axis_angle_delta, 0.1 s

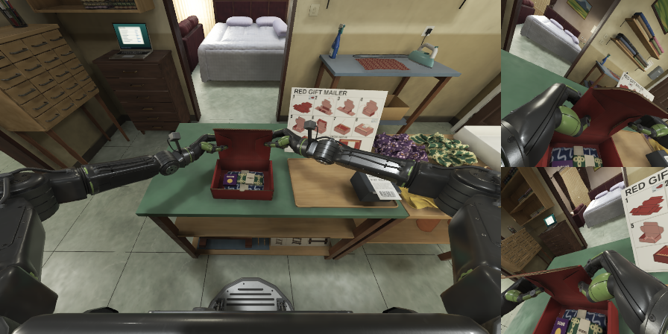R 595 -62 976, 10 89 -44, 99 -11 1, 1, tips 15 42 122, 23 57 124, 6 58 123, -10 43 56, -22 42 50. L 599 99 959, 13 -95 -27, -99 -13 -1, 4, tips 15 -41 121, 23 -59 124, 6 -61 123, -10 -42 59, -22 -41 54. Base. Head 0 49. Camera 102 0 1401, 66 0 -75, 0 -100 0

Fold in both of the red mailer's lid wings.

right position: 0.2 0.3 0.0; rotation: -0.01 0.06 1.00 1.0; gripper: 0.0; thumb: 0.1 2.2 -1.1; index: -0.2 -1.5 -0.7; middle: -0.1 -1.1 -0.6; ring: 0.0 0.0 0.0; little: 0.0 0.0 0.0
left position: 0.2 -0.3 0.1; rotation: -0.01 -0.40 -0.92 1.1; gripper: 0.0; thumb: 0.2 -1.1 -0.4; index: -0.1 0.7 -0.2; middle: -0.1 0.6 -0.2; ring: -0.1 0.0 0.0; little: 0.0 0.0 0.0
base: 0.0 0.0 0.0
